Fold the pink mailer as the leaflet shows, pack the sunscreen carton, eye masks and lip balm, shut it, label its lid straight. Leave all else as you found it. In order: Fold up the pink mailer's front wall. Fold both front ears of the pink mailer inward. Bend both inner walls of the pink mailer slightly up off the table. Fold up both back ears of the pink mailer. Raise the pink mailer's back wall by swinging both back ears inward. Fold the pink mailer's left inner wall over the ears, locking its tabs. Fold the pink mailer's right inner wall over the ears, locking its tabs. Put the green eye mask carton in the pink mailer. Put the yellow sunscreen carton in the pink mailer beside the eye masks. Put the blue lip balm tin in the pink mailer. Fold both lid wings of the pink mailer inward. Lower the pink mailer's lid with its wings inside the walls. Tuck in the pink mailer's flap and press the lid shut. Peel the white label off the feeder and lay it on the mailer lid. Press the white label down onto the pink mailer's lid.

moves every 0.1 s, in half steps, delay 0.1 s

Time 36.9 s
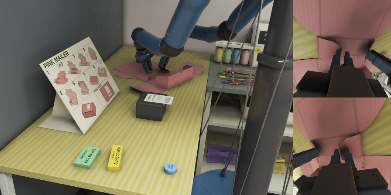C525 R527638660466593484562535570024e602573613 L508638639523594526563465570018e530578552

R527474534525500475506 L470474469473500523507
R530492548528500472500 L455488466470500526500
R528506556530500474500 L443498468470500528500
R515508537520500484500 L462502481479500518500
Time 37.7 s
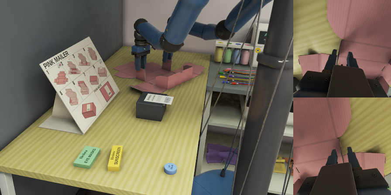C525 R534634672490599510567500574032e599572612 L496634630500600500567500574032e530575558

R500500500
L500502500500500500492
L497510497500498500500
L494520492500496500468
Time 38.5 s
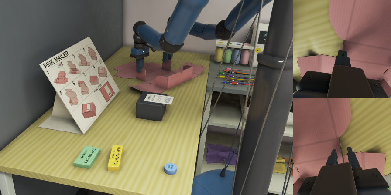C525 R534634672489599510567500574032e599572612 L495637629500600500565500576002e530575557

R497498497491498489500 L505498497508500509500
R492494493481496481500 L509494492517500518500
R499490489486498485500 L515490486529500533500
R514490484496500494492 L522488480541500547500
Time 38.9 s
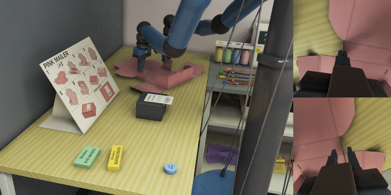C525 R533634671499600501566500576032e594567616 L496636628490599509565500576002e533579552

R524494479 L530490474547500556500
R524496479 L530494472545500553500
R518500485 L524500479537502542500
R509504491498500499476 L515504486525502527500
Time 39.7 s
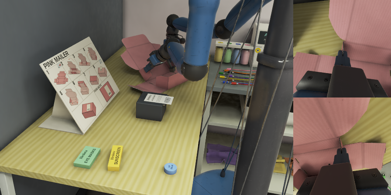C525 R539633666500600500566500576002e598572612 L504632621448572545565500576002e550590517

hold
L500506500500500500500
L500506500500500500500
hold
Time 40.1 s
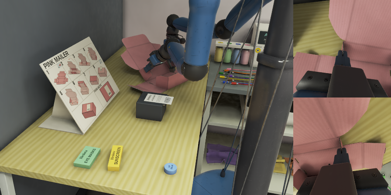C525 R539633666500600500566500576002e598572612 L504632621448572545565500576008e550590517

hold
R500500500503500503500 L501496498
R503502497509500511500 L509482491494502487500
R509504491518500521500 L520468477486504472500
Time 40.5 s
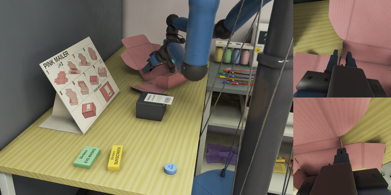C525 R539633666499600501565500576002e598571612 L504632621449573545566500576026e550590517

R518506483529500533500 L525464451484504465500
R526508479538500544500 L523468425482504465486
R529514476544500553500 L499480409482504466500
R530520474545500553500 L471494404482504466500
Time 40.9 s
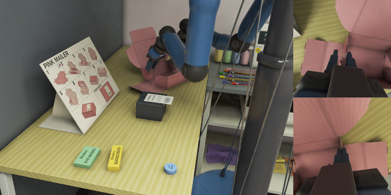C525 R543633662472593524565500576002e615584597 L509625609471589536567492574026e551590514

R526518479539500542500 L452508404480504464500
R517516487526500530500 L444520408480504464500
R508510494513500517500 L441540417480504464500
L443558426480502464500
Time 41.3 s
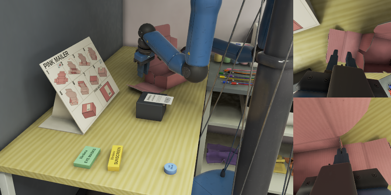C525 R547636658447572546565500576002e636590578 L499628588497597524566483573026e550590513

L452558442485502474500
L465546459491502489500
R500504500500500500500 L480526477497500497500
L492510491
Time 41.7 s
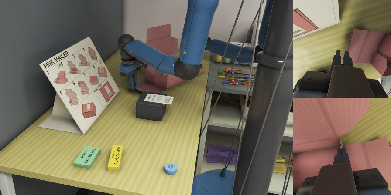C525 R547636658446571546565500576002e638590577 L489639576514598516564479574012e544589518

R502504501
hold
hold
L500516506501500498500
L502538513504502495540
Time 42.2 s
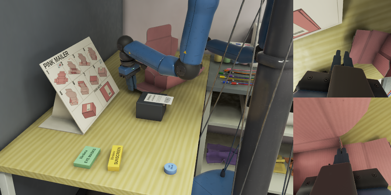C525 R547636658446570546565500576002e638590577 L489640576514598516564479574012e544589518

L507532517508502494540
L513508519509500492540
L518484521509500492540
L518466523508500494540
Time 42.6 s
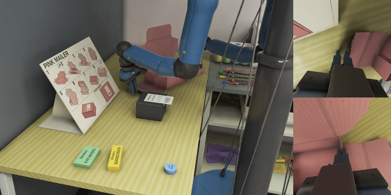C525 R547636658446570546565500576002e638590577 L490645579518596520563472572011e543589519

L525452532508500494540
L533440539506500494535
L537438542506500494500
L540442545509500492500
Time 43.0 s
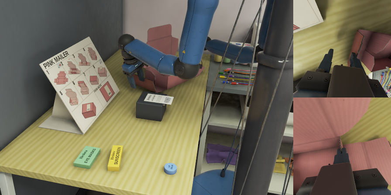C525 R548636658446570547566500575002e638590577 L496635586523594526562466570051e543589519

L543454548509500491500
L542470550512500489500
L545488553515500486500
L551504557518500483500
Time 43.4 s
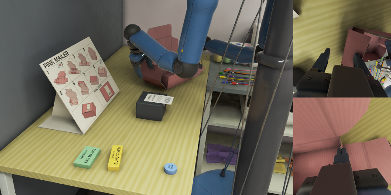C525 R548636658446570547566500576002e638590577 L505625596528590533560457568070e543589521

L552514558517500487500
L549518554511500491500
L541520547503500497500
L532524538497500503500
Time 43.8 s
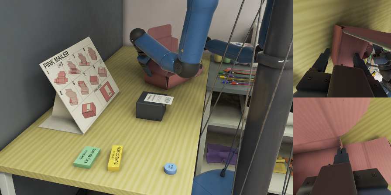C525 R548636658446570546565500576002e638590577 L516627609537583542555444562070e544589522

L520528522485500512500
L507528511473500523494
L496530507471496537500
L485534508477492551485
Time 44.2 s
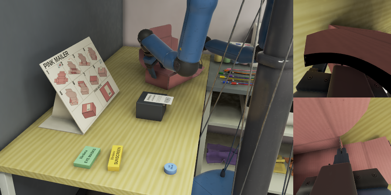C525 R548636658446570547566500575002e638590577 L521633614529590533559456567070e543589526

L474532508485492558500
L469526511495494558486
L465520509508496553500
L467518510514498545490
